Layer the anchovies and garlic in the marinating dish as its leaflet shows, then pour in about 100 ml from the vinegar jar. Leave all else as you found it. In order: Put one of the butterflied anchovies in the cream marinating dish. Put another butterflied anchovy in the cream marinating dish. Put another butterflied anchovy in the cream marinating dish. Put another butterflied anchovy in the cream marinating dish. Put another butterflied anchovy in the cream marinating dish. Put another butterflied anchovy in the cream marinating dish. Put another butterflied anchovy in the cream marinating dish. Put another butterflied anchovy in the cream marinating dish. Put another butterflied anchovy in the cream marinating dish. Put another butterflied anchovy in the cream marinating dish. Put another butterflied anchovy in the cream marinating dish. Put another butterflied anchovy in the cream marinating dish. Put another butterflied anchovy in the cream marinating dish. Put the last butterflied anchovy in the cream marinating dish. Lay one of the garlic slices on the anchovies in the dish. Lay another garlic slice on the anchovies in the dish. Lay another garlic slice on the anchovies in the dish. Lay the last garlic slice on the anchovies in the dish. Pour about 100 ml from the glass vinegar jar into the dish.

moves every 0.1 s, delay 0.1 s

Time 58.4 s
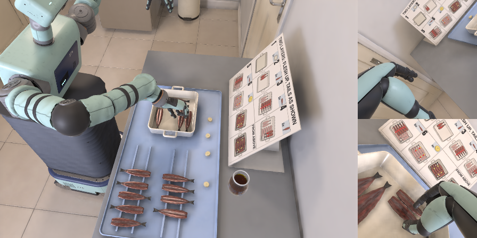C554 R493695401514599498598486487017t513518605i513559605m506537559e424626347 L472649506500600500402500520080t513510603i518411604m503410605e408630569

R488472489500509501500m500500503
R484485479501519502500
R482495472501525502500
R481500470501527502500m500500501
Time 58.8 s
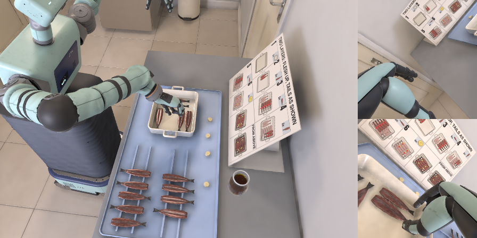C554 R488688394512599497594488468018t513518605i513560605m506537561e420621346 L471649506500600500402500520080t513510603i518411604m503410605e408630569

R480500470501528502500
R480500469501528503500
R481499470501527503500
R481500470501527502500
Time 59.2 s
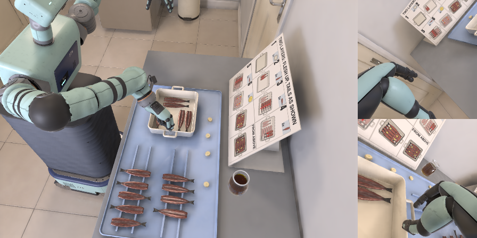C554 R480688381507600495573492432018t513518605i513560605m506536562e417618345 L472649506500600500402500520080t513510603i518411604m503410605e408630568

R480500470501527502500
R480500469501527501500
R481500469502528501500
R481500469502528501500
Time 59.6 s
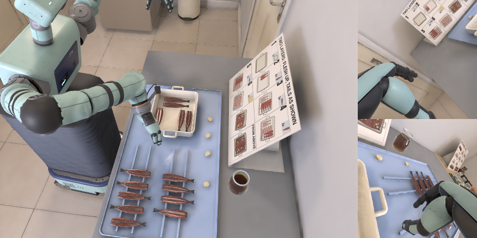C554 R472689368503600496540495409018t513518605i513560605m506536562e413617342 L472649506500600500402500520080t513510603i518411604m503410605e408630568

R480500469502527501500
R480500469502527501500
R480503469502525501500
R481508469501519501500
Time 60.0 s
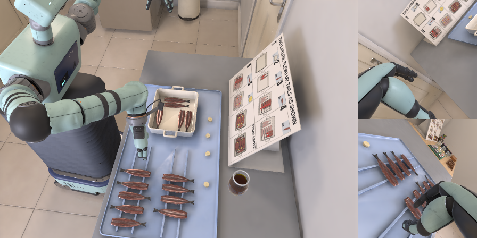C554 R464689355501600499501499400018t513518605i513560605m506536562e409617337 L472649506500600500402500520080t513510603i518411604m503410605e408630568

R484510474500512501500
R488508482500506500500
R493505490
hold
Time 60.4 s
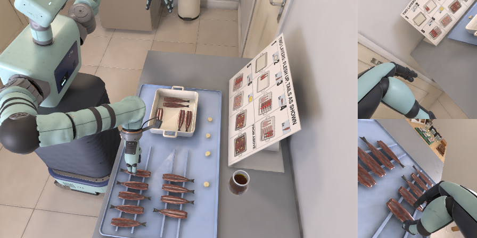C554 R458694345501600500485500401018t513518605i513560605m506537562e403620331 L471649506500600500402500520080t513510603i518411604m503410605e408630568

R498499500
hold
hold
R499502499
R499506499
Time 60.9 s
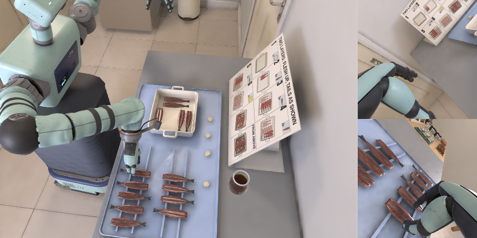C554 R458694345500600500485500401018t513518605i513560605m506537562e403620331 L472649506500600500402500520080t513510603i518411604m503410605e408630568

R498511499
R498514499500500500500
R499513499
R499508499
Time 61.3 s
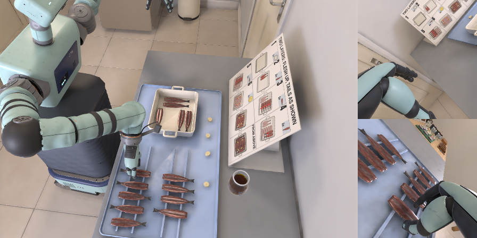C554 R457699344500600500485500401018t513518605i513560605m506536562e405623330 L472649506500600500402500520080t513510603i518411604m503410605e408630568

hold
R499499500
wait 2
Rt500503500i500497500
Rt500502500i500498500
Rt500504499i500496499m500500499
